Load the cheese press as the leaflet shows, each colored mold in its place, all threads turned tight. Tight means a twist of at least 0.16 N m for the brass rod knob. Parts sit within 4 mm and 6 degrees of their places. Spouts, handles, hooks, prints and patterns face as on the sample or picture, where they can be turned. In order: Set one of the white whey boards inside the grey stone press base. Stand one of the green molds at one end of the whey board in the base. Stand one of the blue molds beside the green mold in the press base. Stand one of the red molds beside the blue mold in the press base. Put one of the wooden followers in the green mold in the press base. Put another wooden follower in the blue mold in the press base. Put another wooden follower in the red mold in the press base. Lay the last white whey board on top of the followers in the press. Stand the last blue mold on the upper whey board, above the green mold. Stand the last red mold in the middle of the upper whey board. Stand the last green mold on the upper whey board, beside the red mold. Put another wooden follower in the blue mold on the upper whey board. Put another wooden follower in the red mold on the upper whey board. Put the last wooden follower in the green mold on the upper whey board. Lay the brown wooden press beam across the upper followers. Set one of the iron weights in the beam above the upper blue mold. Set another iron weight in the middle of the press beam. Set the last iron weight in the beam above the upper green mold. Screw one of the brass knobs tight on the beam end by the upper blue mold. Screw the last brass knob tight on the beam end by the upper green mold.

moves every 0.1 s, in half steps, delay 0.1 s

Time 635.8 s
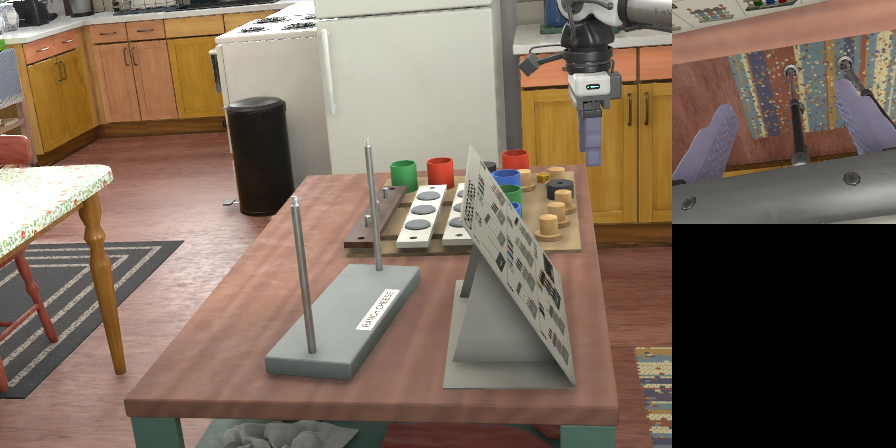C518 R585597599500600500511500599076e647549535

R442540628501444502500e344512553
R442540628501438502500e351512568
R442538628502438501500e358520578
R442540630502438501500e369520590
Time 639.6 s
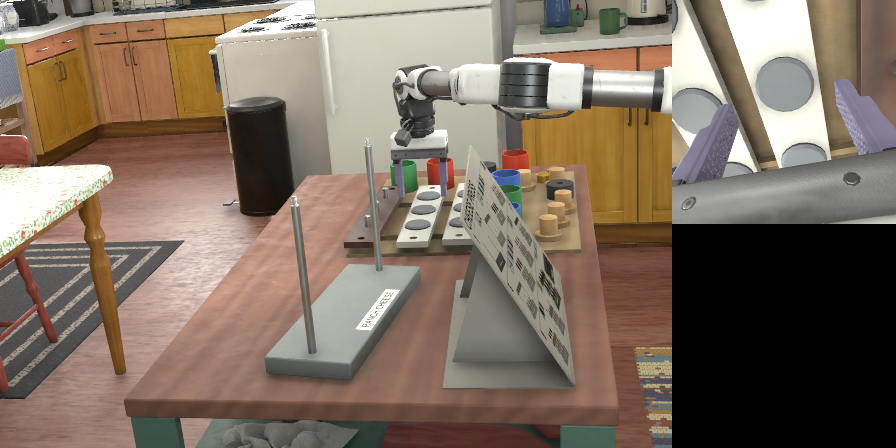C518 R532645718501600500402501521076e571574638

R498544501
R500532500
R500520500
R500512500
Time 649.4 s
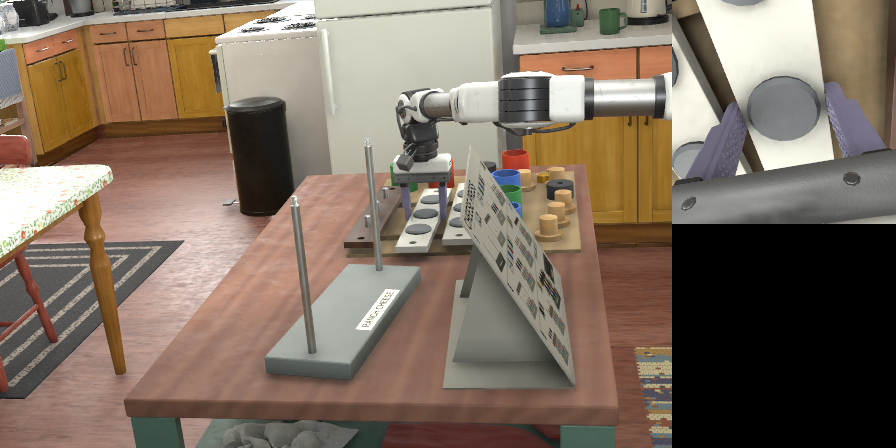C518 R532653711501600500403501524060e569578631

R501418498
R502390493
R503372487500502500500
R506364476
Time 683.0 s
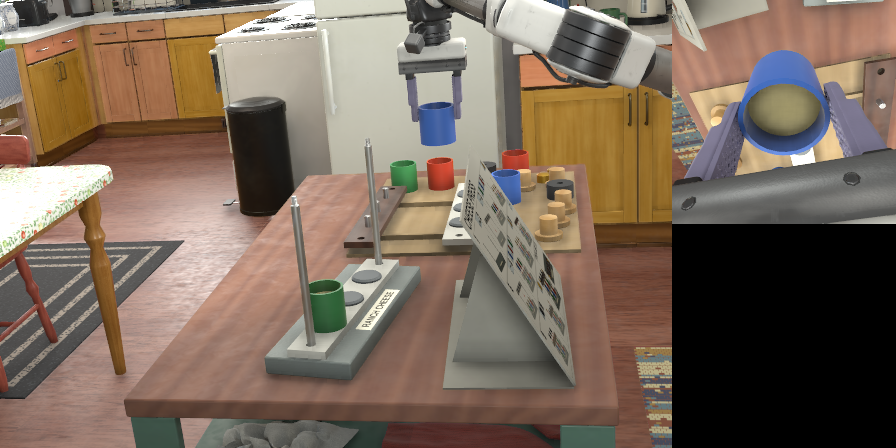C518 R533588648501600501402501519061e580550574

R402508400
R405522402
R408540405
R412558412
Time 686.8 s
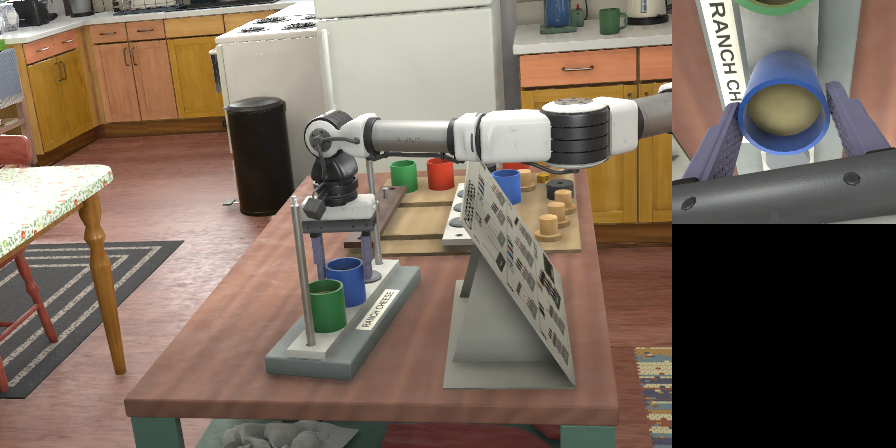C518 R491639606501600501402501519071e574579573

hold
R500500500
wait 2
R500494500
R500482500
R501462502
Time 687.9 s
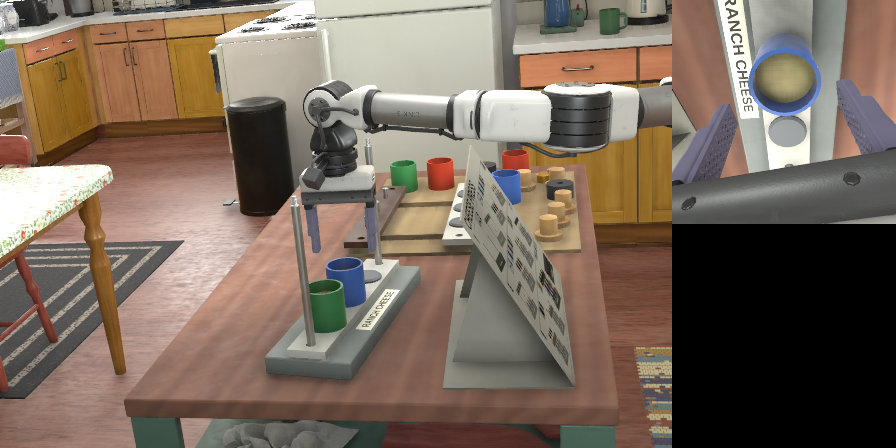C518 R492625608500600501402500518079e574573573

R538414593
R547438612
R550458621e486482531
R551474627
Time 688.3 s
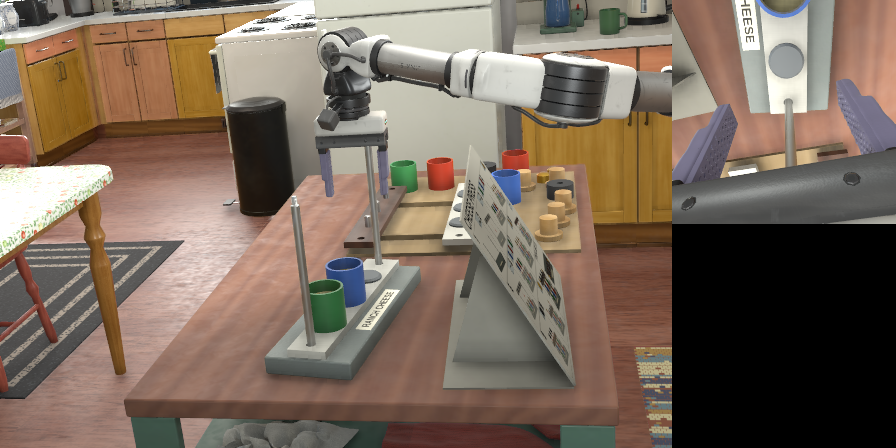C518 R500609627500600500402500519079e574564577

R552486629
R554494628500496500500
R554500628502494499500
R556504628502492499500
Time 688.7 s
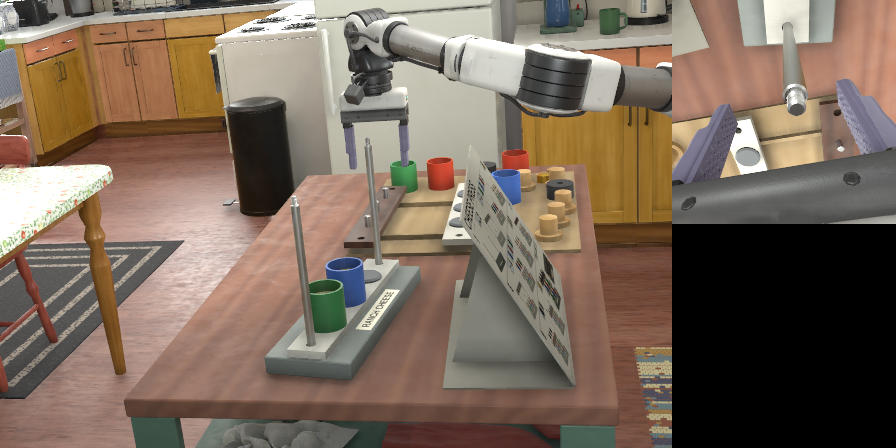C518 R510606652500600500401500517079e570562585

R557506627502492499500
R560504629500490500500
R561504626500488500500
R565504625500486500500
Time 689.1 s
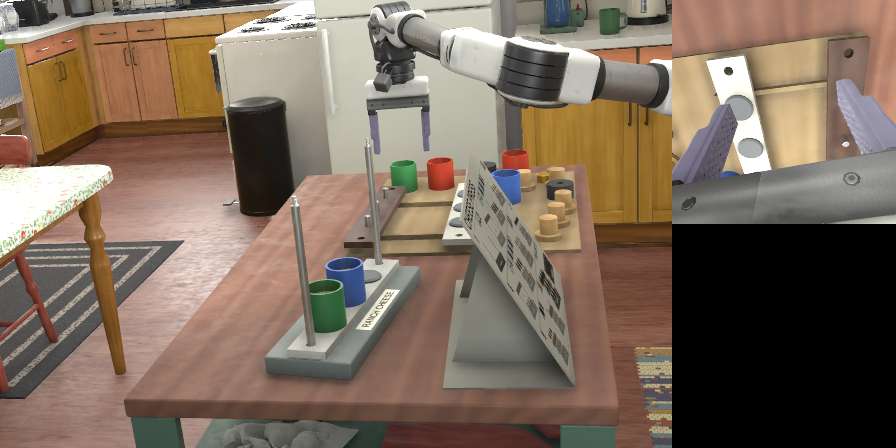C518 R522607678501600500401501511079e565561598

R567504623502486499500
R569502622502488499500
R570504620502488499500
R574504619500488500500
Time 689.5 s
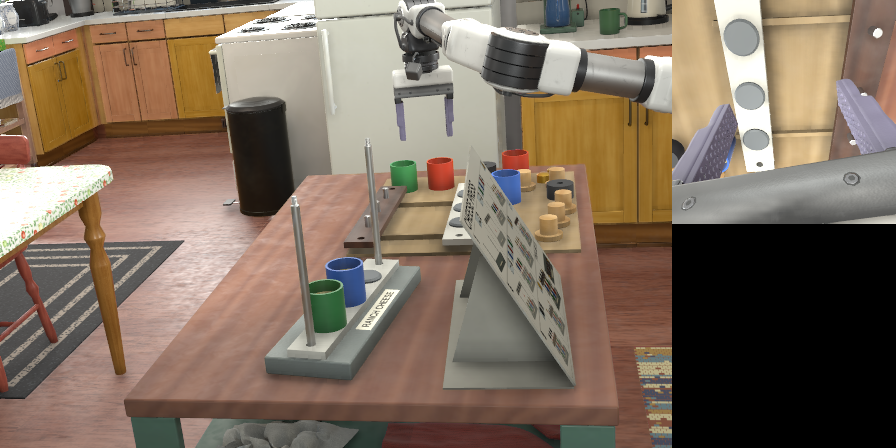C518 R536608703501600500400501501079e562559615

R576504618500488500500
R578502618501488502500
R579504615502486501500
R582504612502486499500
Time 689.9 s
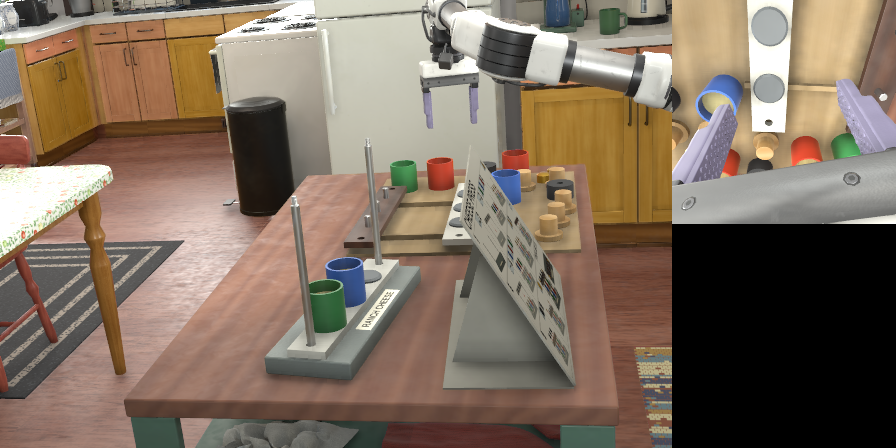C518 R551609726500600499400500492079e563558635

R582504612502488499500
R582508612500490500500
R584516612500490500500
R584526610502492499500
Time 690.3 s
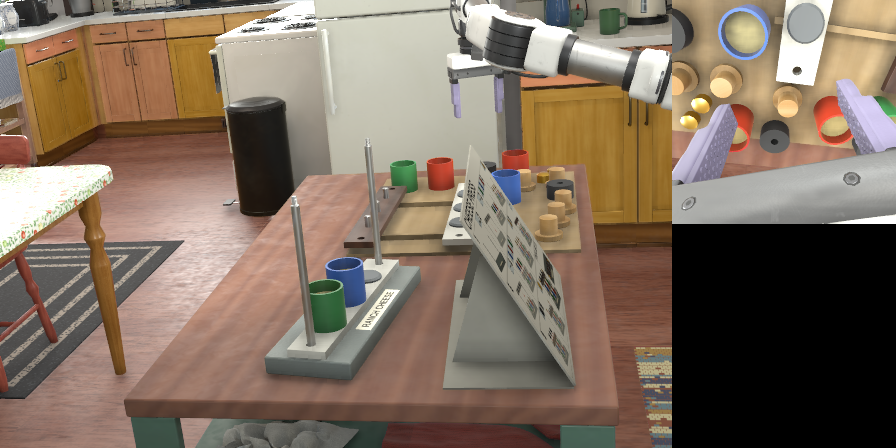C518 R568610749501600499401501484079e569558656

R581536607502494501500
R575552600502496501500
R565572588
R549584567
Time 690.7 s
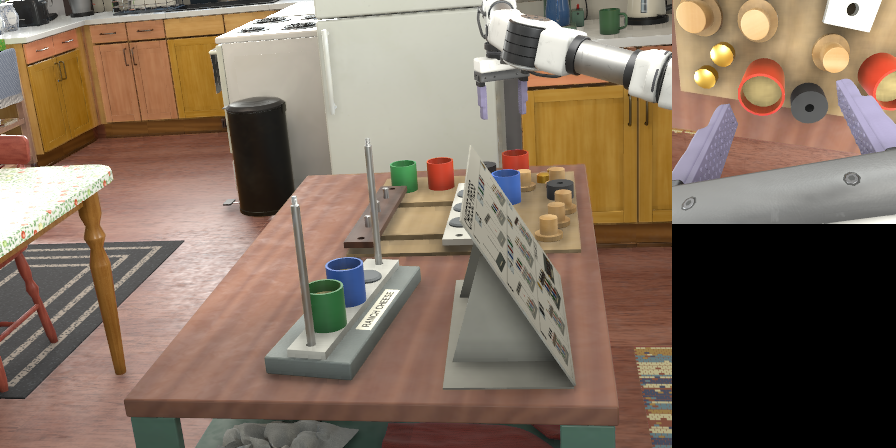C518 R584619769500600499402500480079e580563677

R531586544500500500500
R515572523
R505550509
R501526502
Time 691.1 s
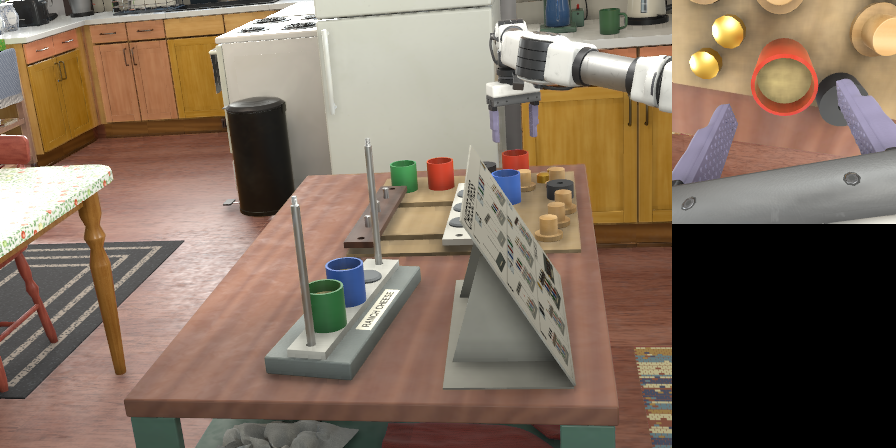C518 R590635778501600499402500480079e588572688

R500512500
hold
R500500500
hold
R500500500
R498510501
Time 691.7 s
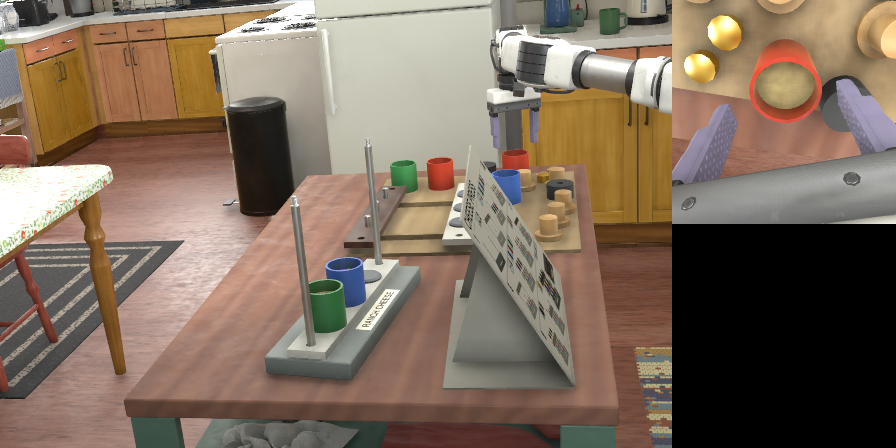C518 R590637778501600499402500480079e587574688

R498522499
R498538499
R500546500
R500542500
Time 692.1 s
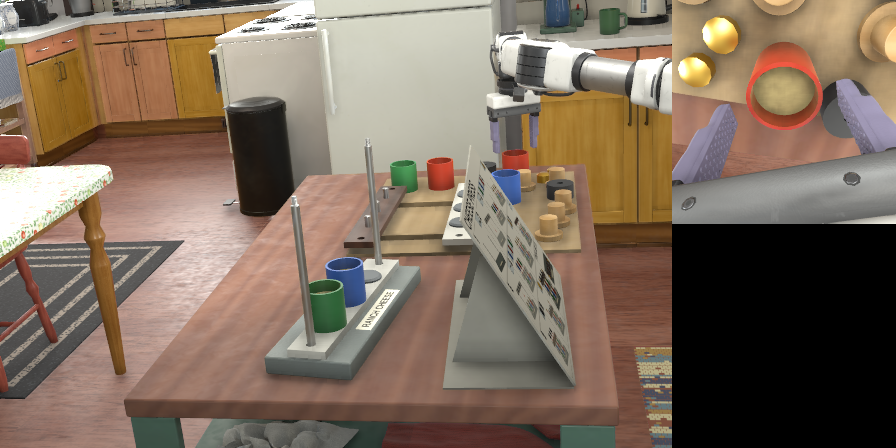C518 R590641778501600500402500480079e587576688

R501528502
R500514500
hold
hold
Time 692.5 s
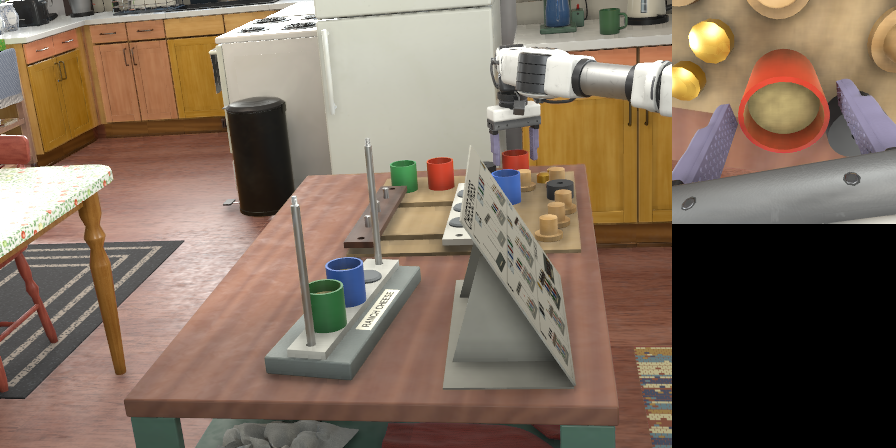C518 R590647778501600499402501480079e587579688

hold
R500500500500500500479
hold
hold
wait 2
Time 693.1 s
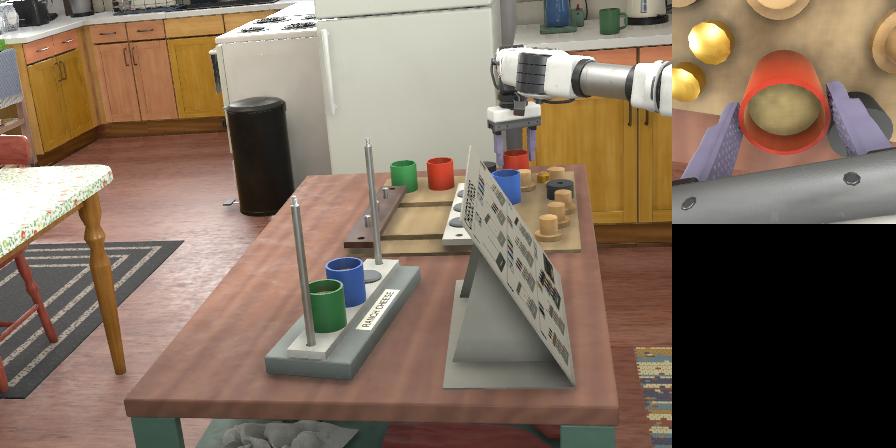C518 R590647778501600499402500480061e587579688

hold
hold
R500500500500500500497
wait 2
R500494500
R500482500
R498460494
R494438485
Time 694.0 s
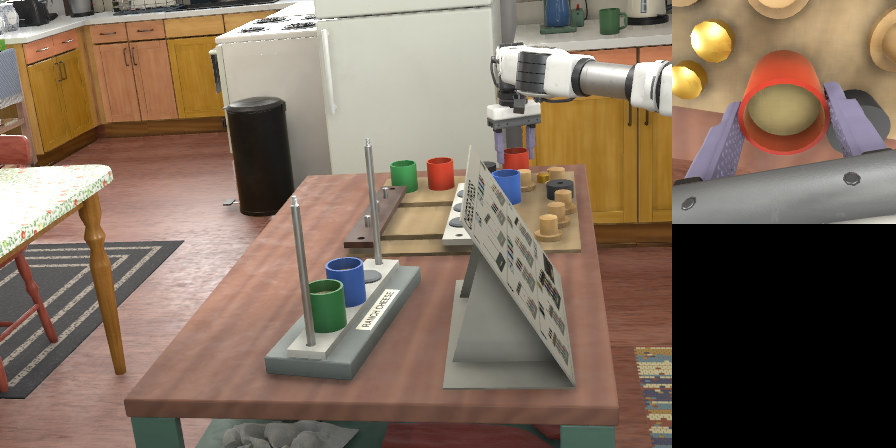C518 R590645778501600499402501480061e587578688

R484422465
R470416436500498500500
R456422406500496500500
R449434388499496498500
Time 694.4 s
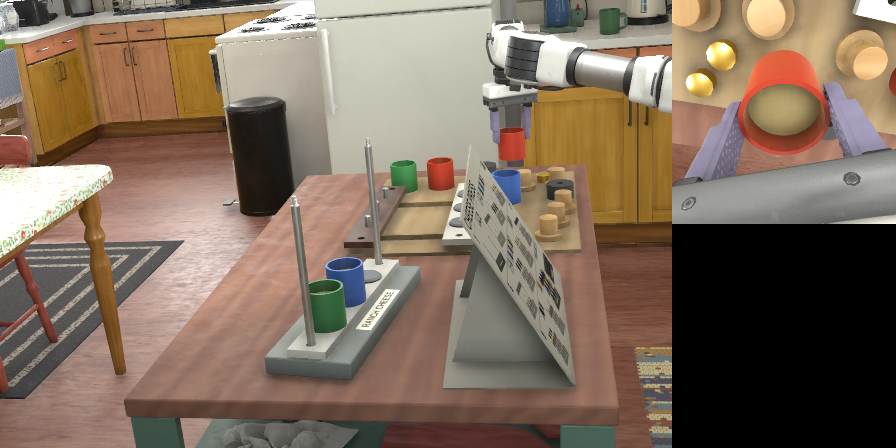C518 R586630769500600500402500479061e581570681

R444450378499496498500
R444460376499494498500
R443468373498492501500
R442474371498492501500e463484371
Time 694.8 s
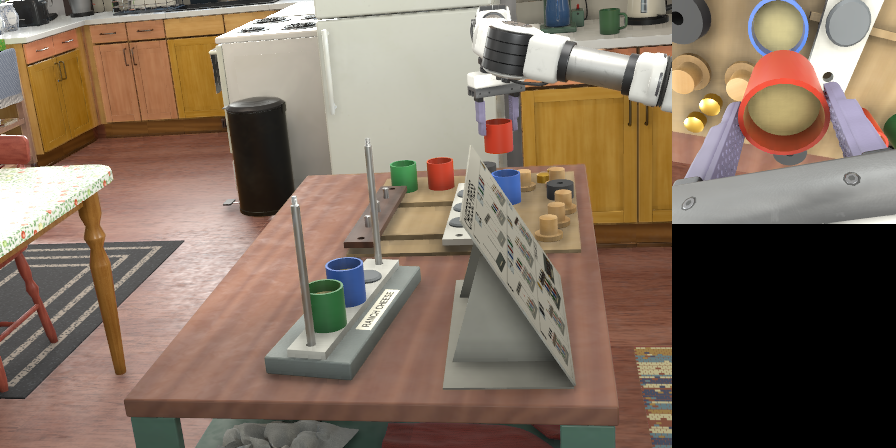C518 R575620745501600500403501476061e569562658

R442478371500492500500
R440482371499492498500
R440482371499492498500
R440484369498492499500
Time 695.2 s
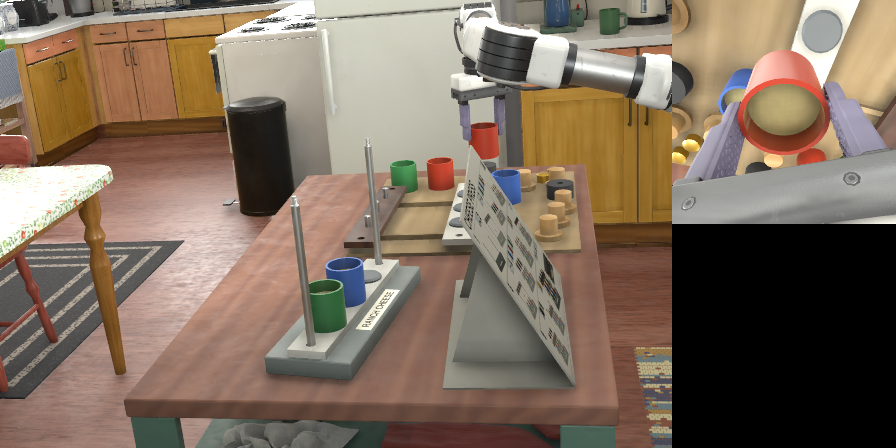C518 R563616719501600501405501470061e563559632

R441484369498492501500
R441484369500492500500
R442484371500490500500
R442484371499490498500
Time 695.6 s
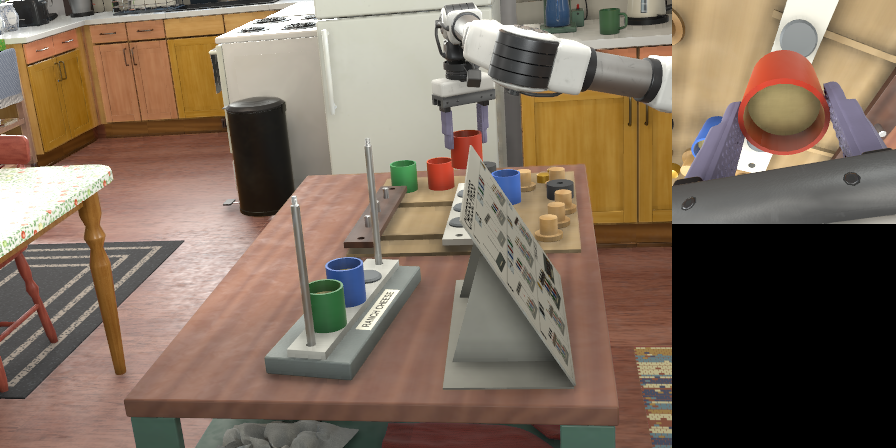C518 R551612693501600501406501465061e564557607

R441484373498492499500
R440484371498492499500
R440484371500492500500e538510413
R440482371500492500500
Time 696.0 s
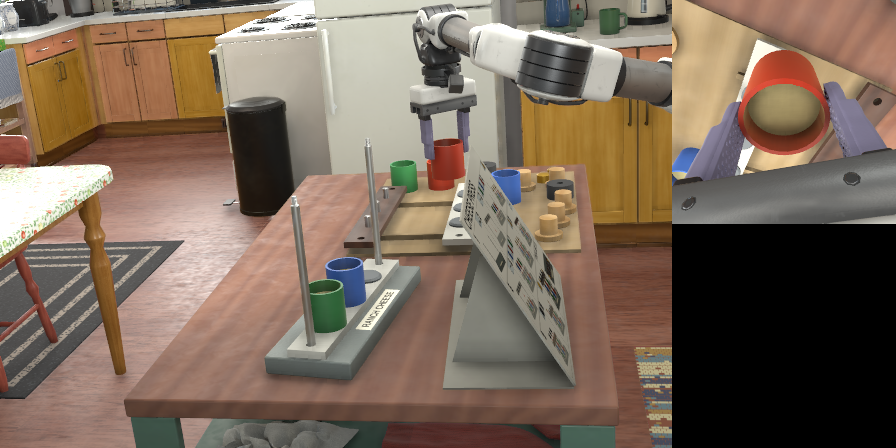C518 R539609667501600501409501459061e571557586

R437484374500492500500
R433484377498492501500
R430486380500492500500
R427486385500494500500
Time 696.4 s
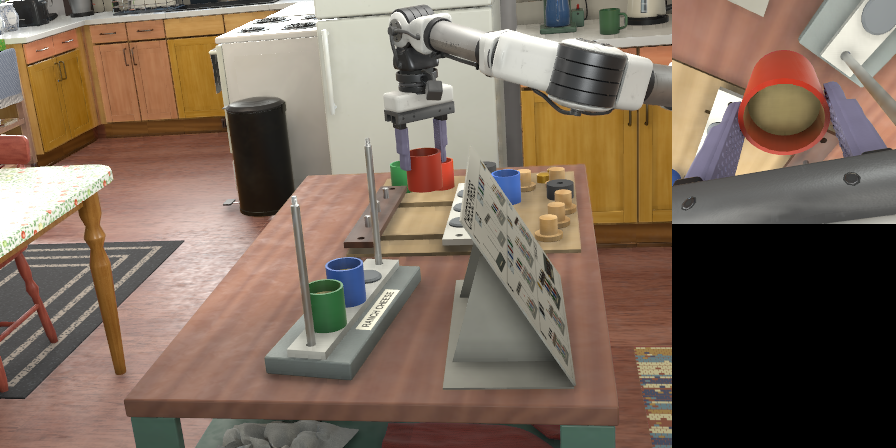C518 R526606642501600501411501454061e578559572

R426490402500496500500
R425494431
R428508466498498501500
R433528498498498501500
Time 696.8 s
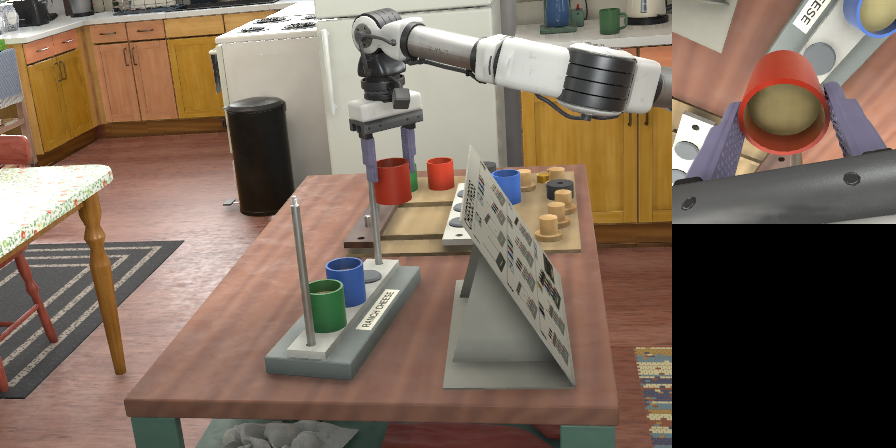C518 R511604625501600502412502452061e581560568

R442560516
R454592521
R469608515
R484602509
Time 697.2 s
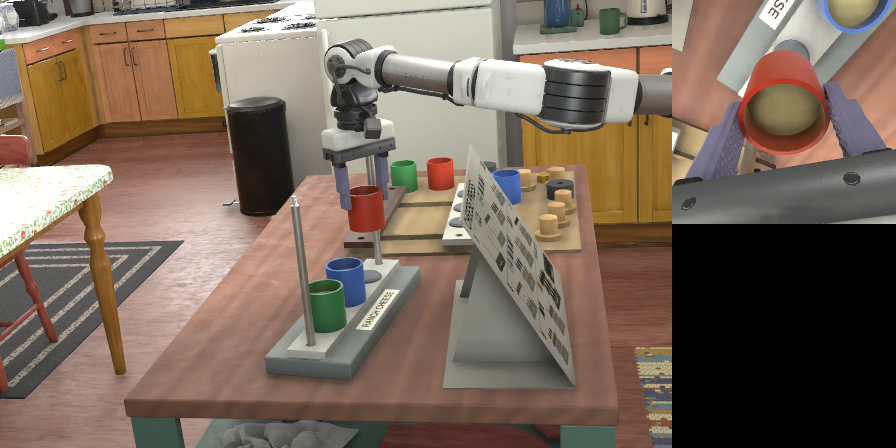C518 R500618627502600501413502451061e574566575

R493578506
R499552504
R501528502
hold
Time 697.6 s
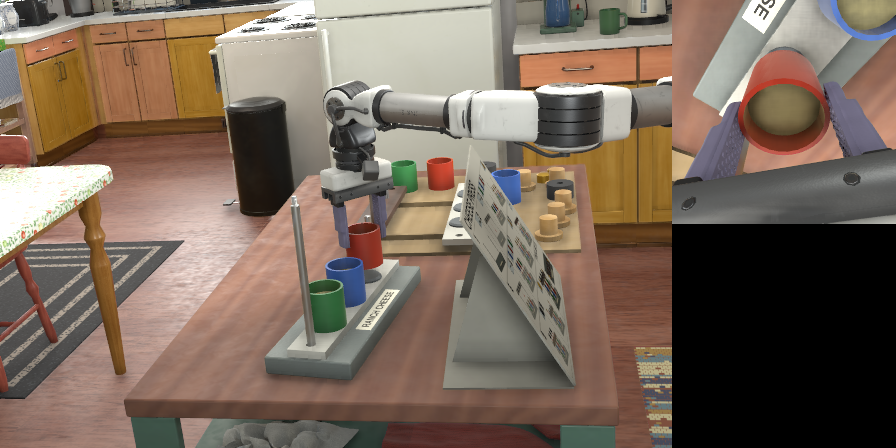C518 R499633628501600501413502451061e573574576

hold
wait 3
R500502500
R498506501
R498510501501500502500
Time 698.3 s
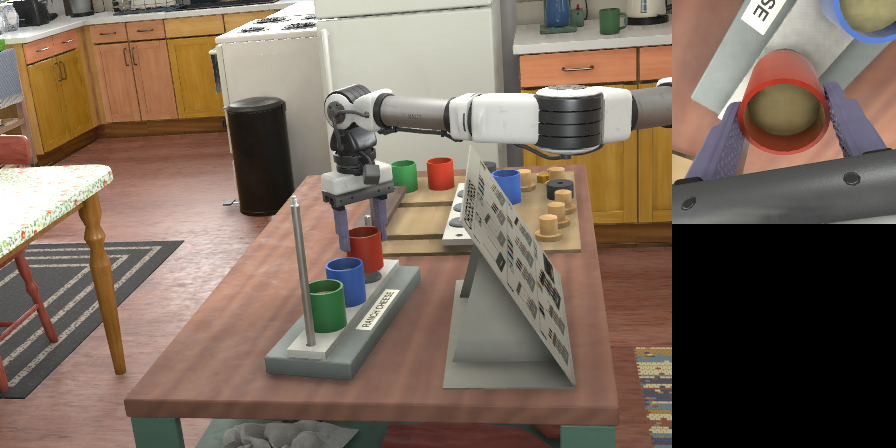C518 R499634628501600501413502451061e573575575

R498510501
R499508498
R500508500
R500510500
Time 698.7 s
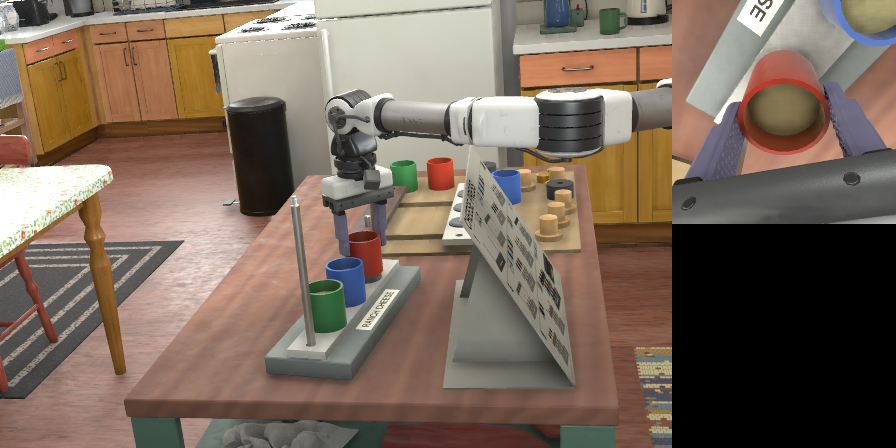C518 R499636628500600502413501451061e573576575

R500510500
R500510500
R500510500
R501508502
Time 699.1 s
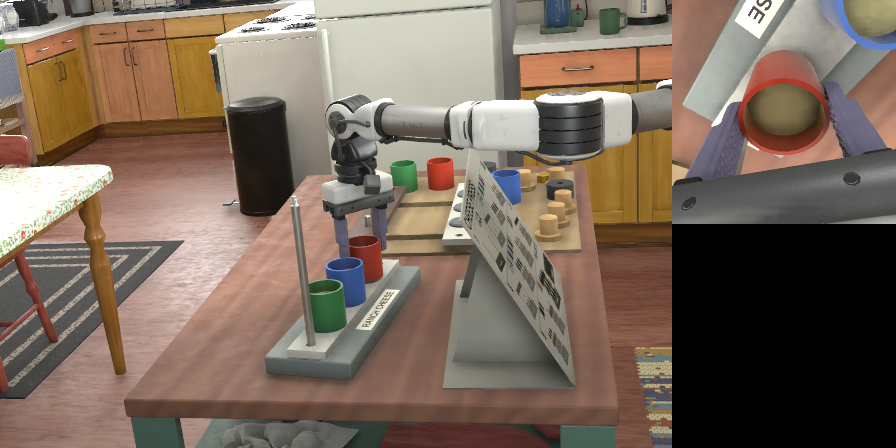C518 R499638628500600502413501451061e573577575

hold
hold
R500502500500500500511
hold
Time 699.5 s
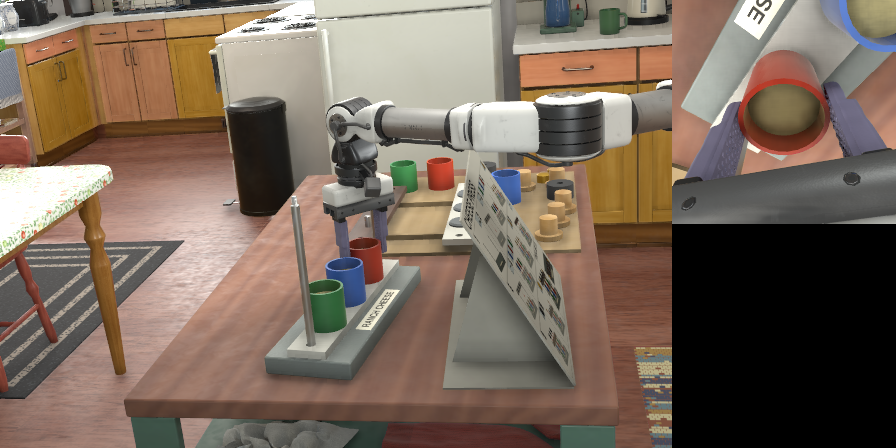C518 R499639628500600501413501451061e573577575

hold
hold
hold
hold
hold
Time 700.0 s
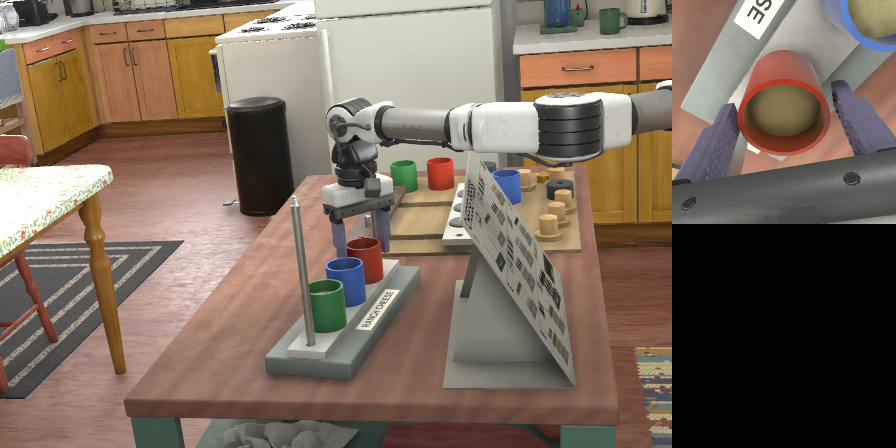C518 R499639628500600501413501451072e573577575

hold
R500494500
R500482500
R502460501
R505434503
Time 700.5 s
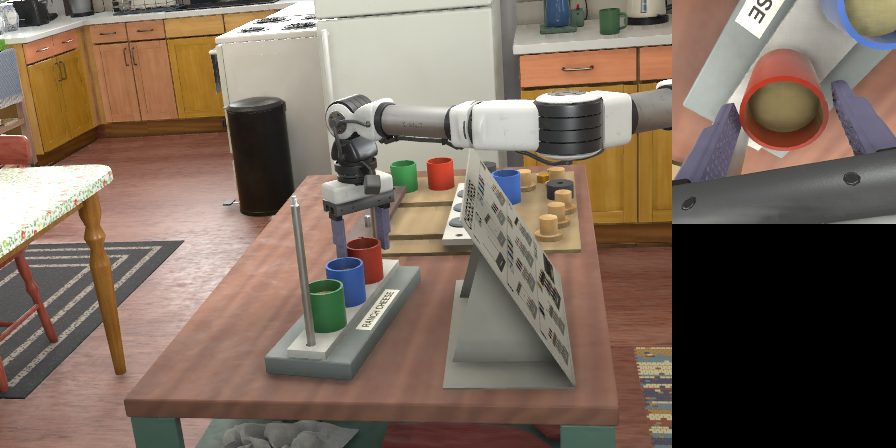C518 R499637628500600501413501451072e573577575

R514408506
R527390515
R547390529
R569404539
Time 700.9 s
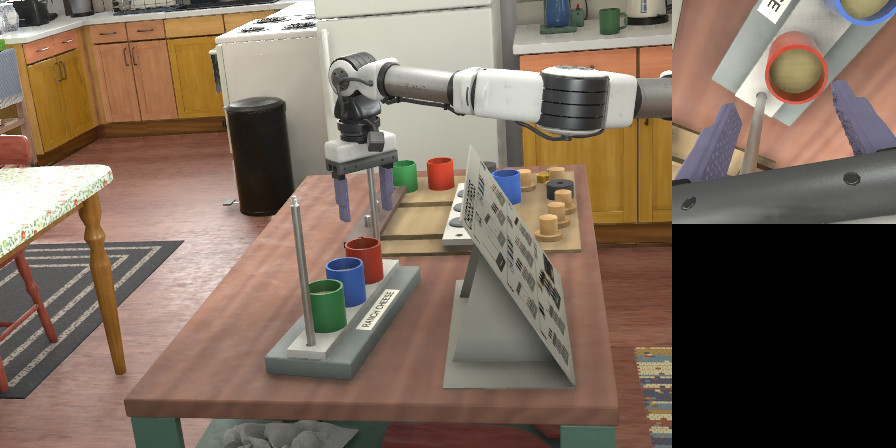C518 R503618630500600501413501451072e574568575

R590432550499504498500e519468485
R608458560499510498500
R618486569499518498500
R623504570499524498500
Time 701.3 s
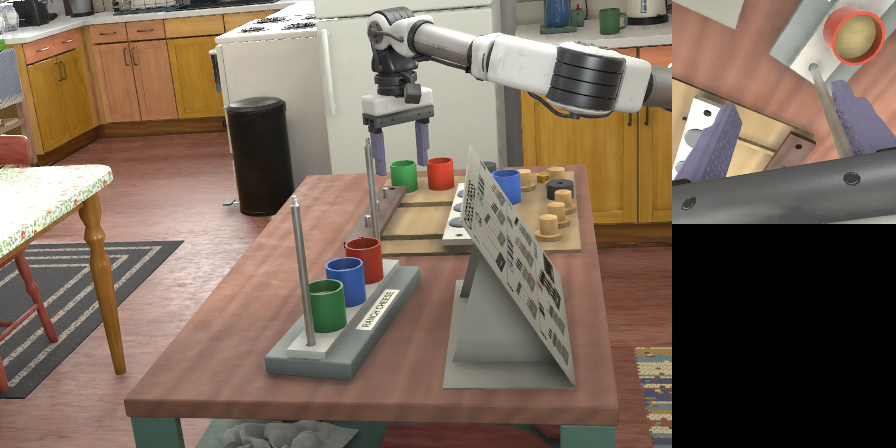C518 R521605640500600501411500455072e578560572

R623520572499528498500
R623532570499530498500
R623540570501532498500
R620544569501532498500
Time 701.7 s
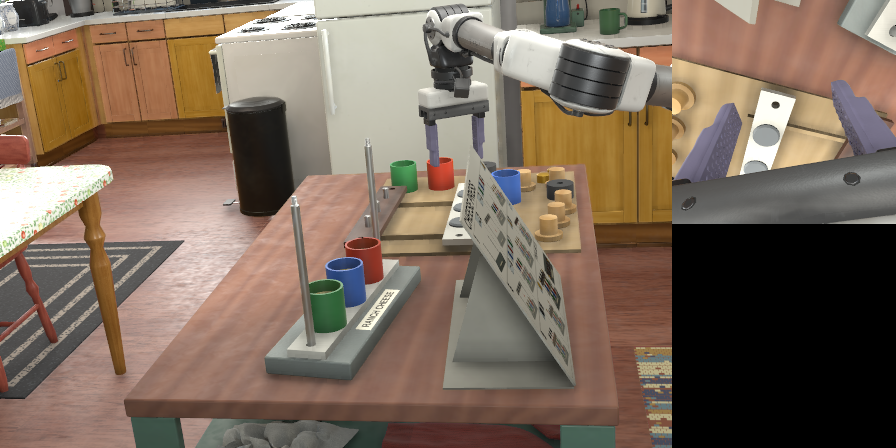C518 R546609654500600500404500473072e579559570

R618550569501532498500
R618556569499530498500
R613564567499526498500
R606572560500520500500
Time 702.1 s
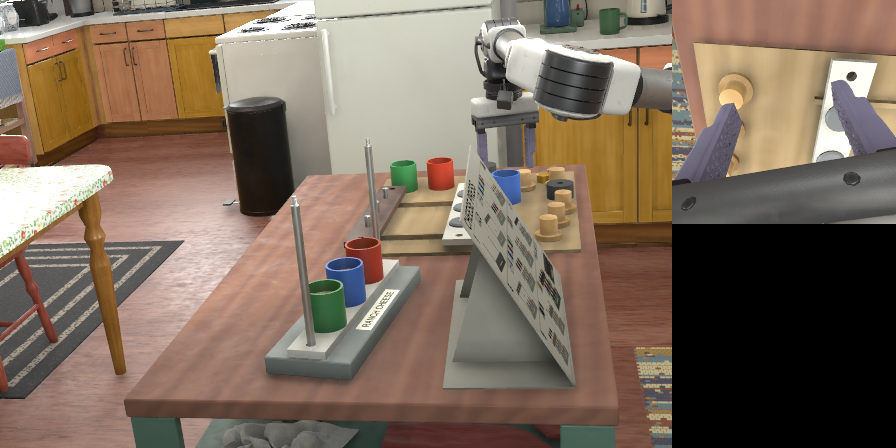C518 R570619667501600499400501494072e575562576

R586578551502512499500
R564578537
R539566521
R519548509
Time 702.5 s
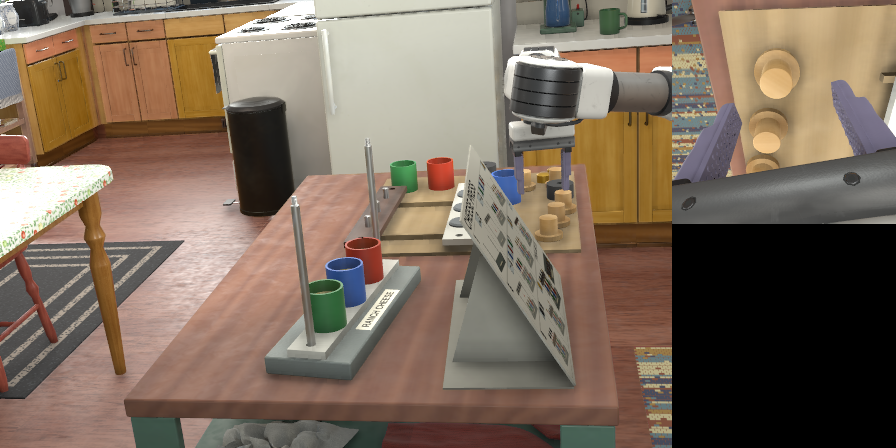C518 R585632675501600500400501502072e568566587

R505528503
hold
hold
R500500500
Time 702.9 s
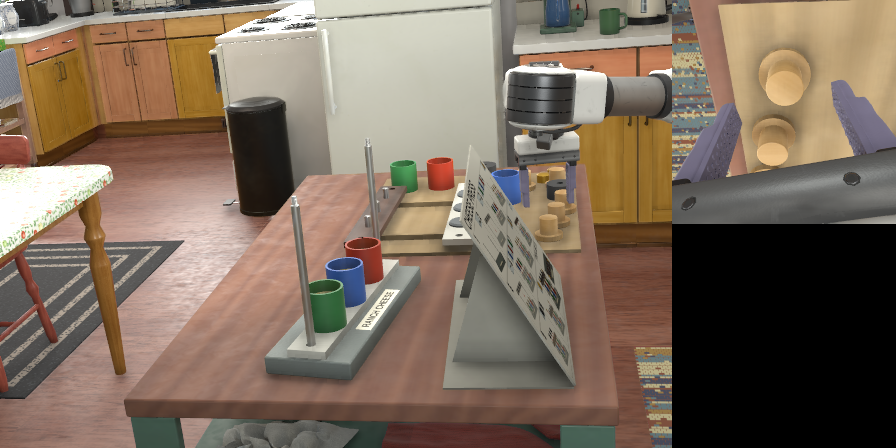C518 R587639677501600500400501501072e566569589

hold
R500502500500500500479
R500506500
R500514500
R500528500
R500538500
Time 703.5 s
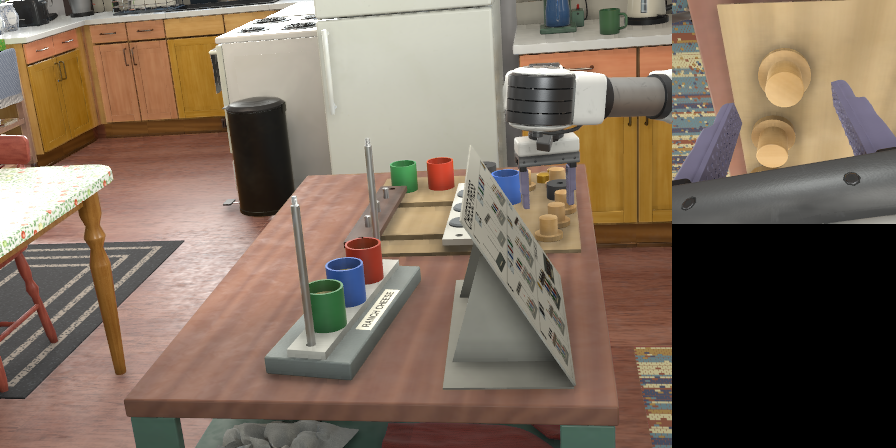C518 R588640677501600500400501501072e566570590

R498540501
R500536500
R500528500
R500520500
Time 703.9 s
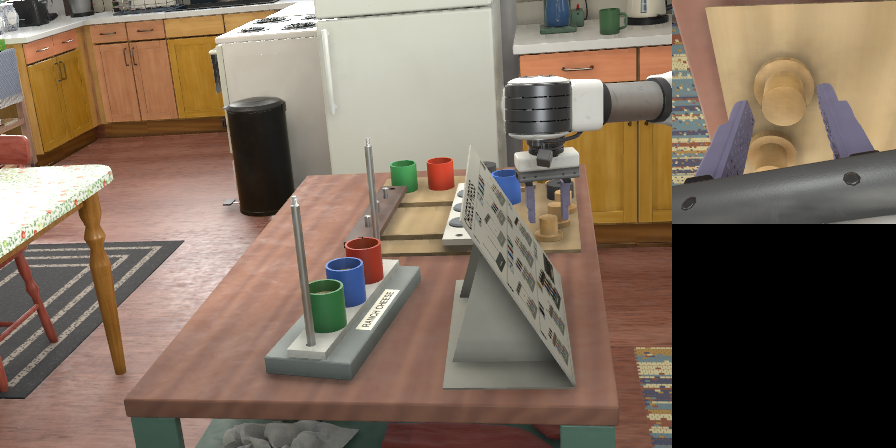C518 R588648677501600500400501501051e565573590

hold
hold
hold
R500500500500500500479
hold
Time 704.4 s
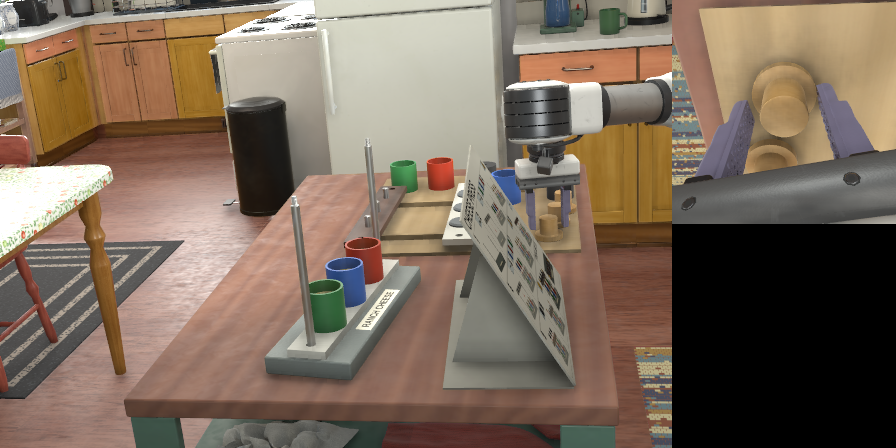C518 R588650677501600500400501501051e565575591

hold
hold
hold
hold
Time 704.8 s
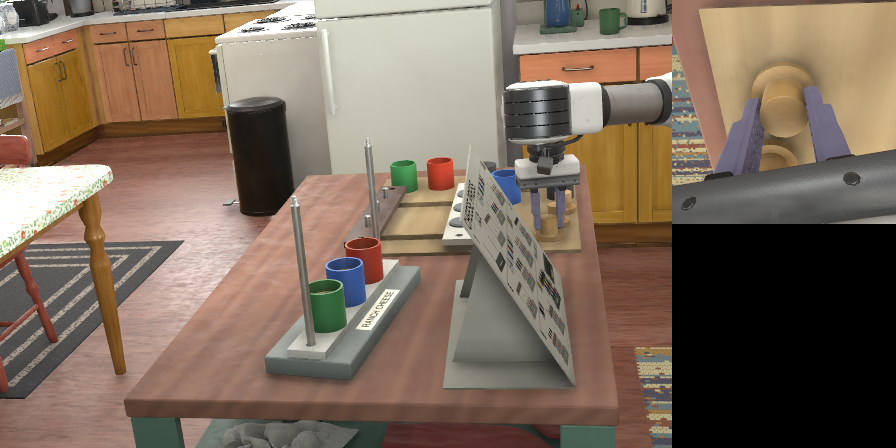C518 R588650677501600500400501501032e565575591

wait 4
R500494500
R500482500e501502498
R500462500e504486491
R500438500e506472490
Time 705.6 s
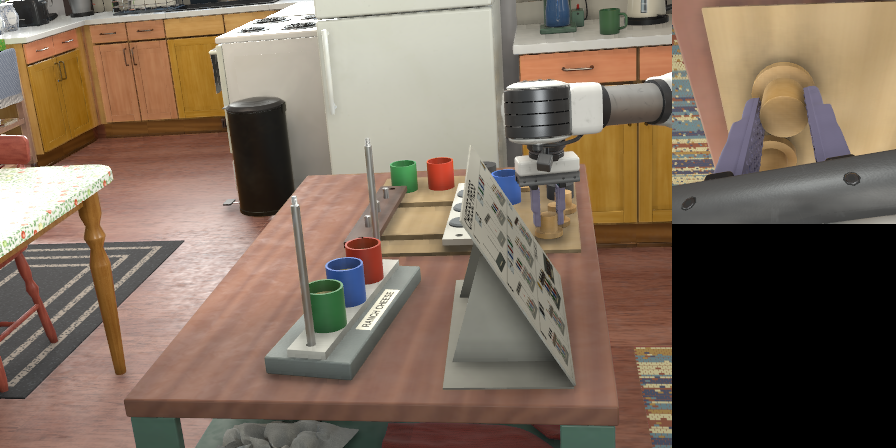C518 R587648677501600500400501501032e565574590

R498410499
R495384497
R489372491
R481366482
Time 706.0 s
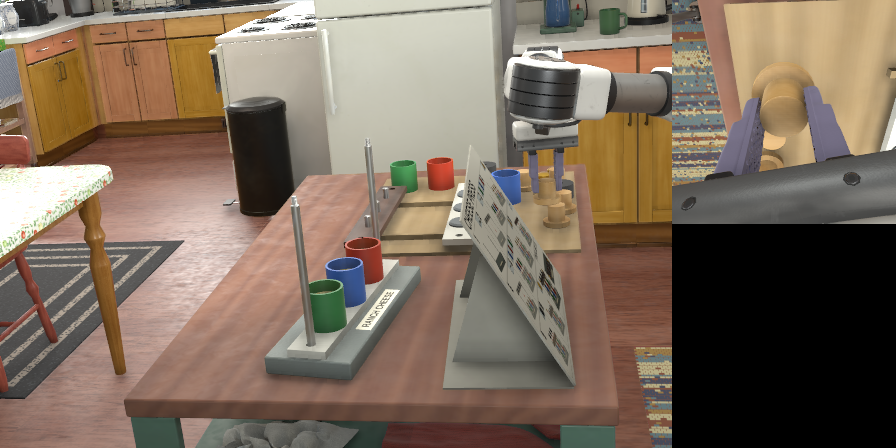C518 R587629676501600500400501501032e567566588

R470368473501500498500
R457372462
R443384449
R431396438
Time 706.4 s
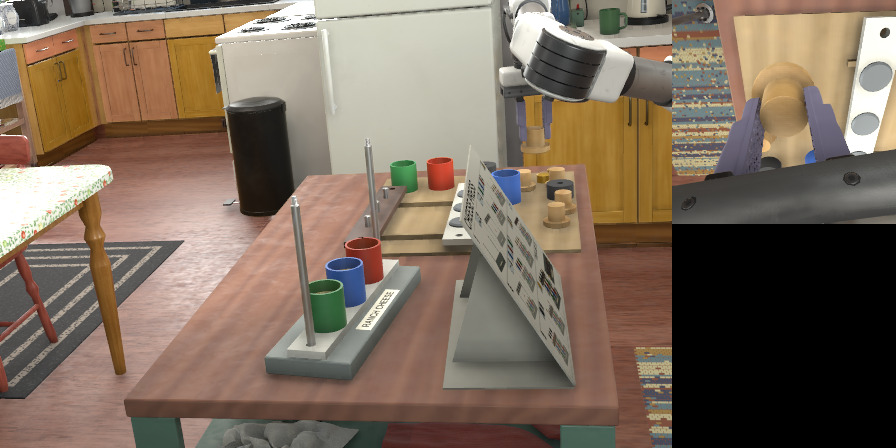C518 R579603670501600501400501501032e573556581

R418414427
R410432419e543480451
R401452411498500501500e544478455
R398466408
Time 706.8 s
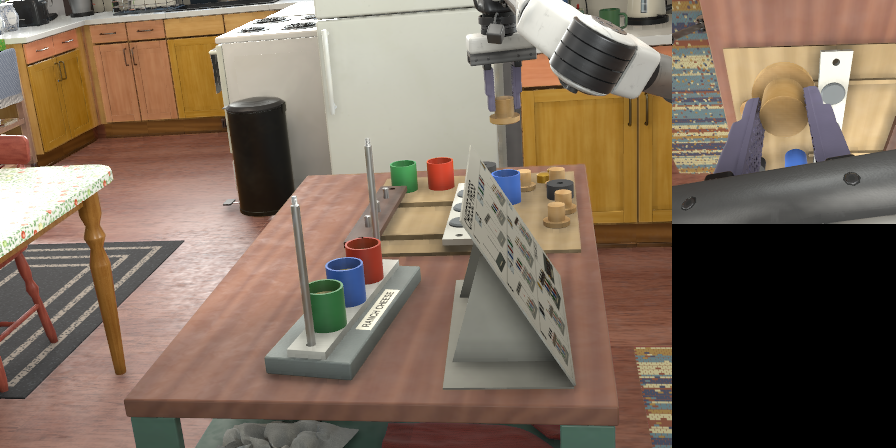C518 R563587655502600501400502501032e581553572

R396480406e531492469
R393492405e528490474
R393500405e519498480
R395504404
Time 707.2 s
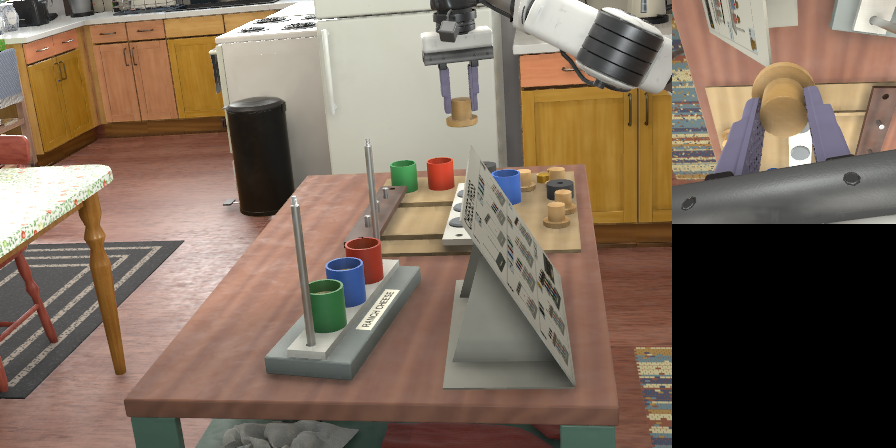C518 R542583637502600501400502502032e588550565

R393510405
R393512405
R396518406
R396522406
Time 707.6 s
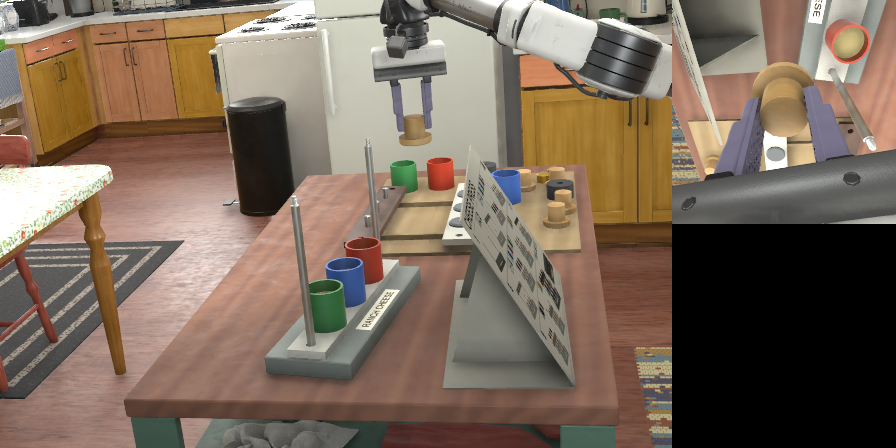C518 R521585618502600501400502502032e587553564

R396532408499500502500
R397542410
R402558415
R408572419
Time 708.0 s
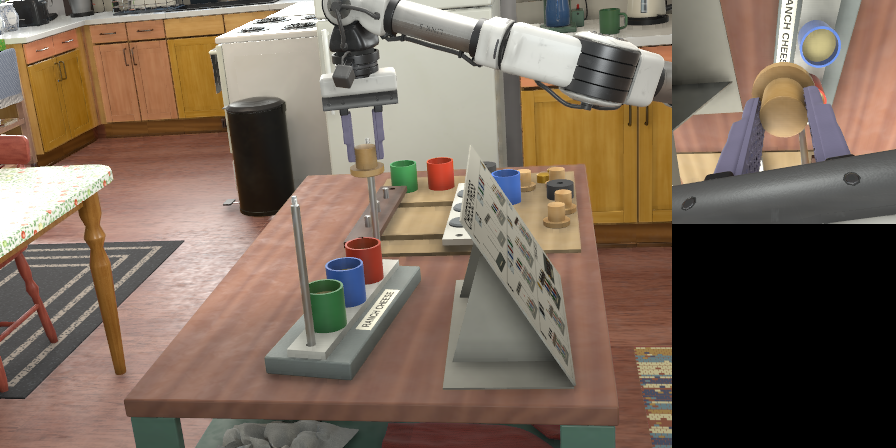C518 R500591600502600501400502502032e582557568

R419590431
R431604444
R450608462
R469600477
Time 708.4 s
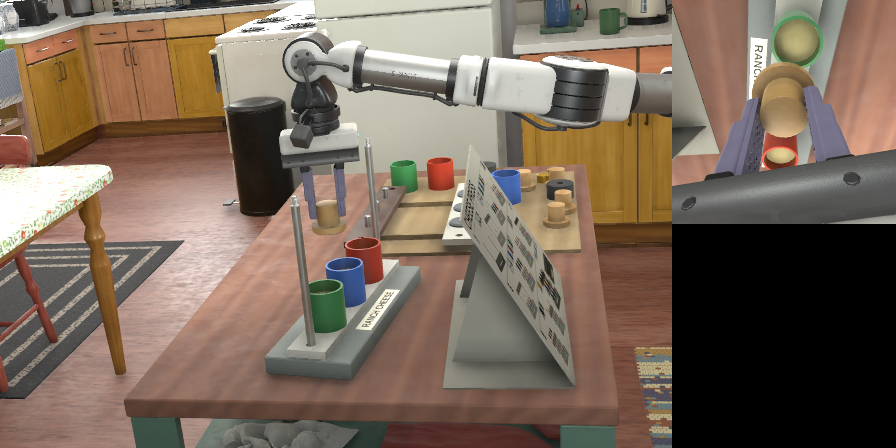C518 R485609586502600501400502502032e574565576

R483580490
R493554496
R496530499
R500512500
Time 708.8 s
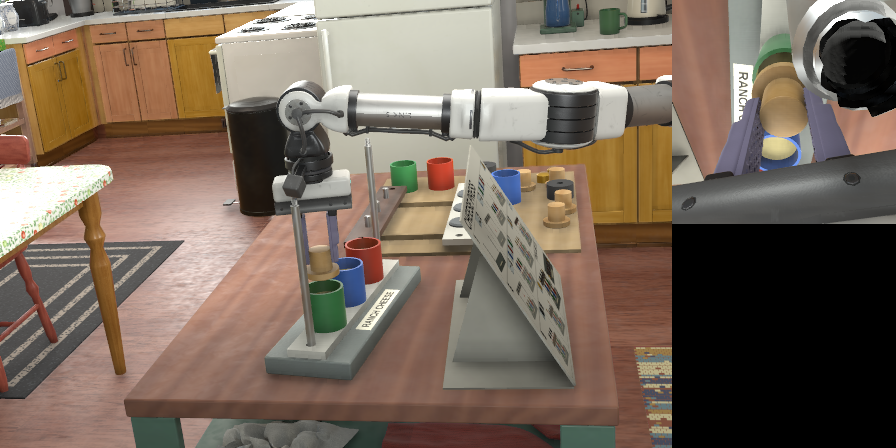C518 R482624584501600501400501502032e571573578

hold
hold
hold
R498504501
R498508501
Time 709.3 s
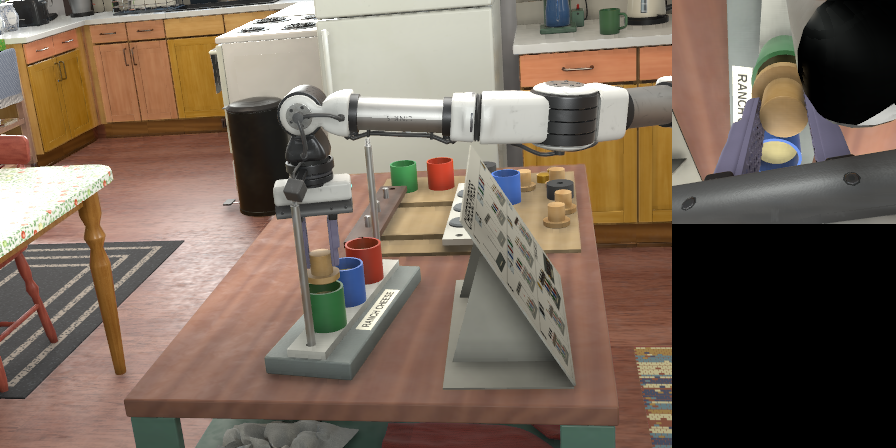C518 R482625584501600501400501502032e572574578

R498510499
R499510498
R500510500
R500512500
